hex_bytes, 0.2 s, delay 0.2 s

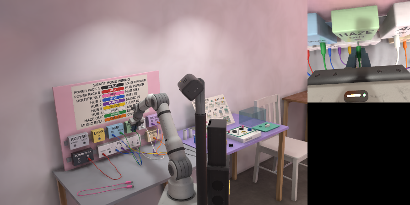R -197 737 2097, -29 86 41, 82 0 57, 11. Base. Camera 1691, -1 25 97, 100 6 0

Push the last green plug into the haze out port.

83C805826800800800FFF800800800
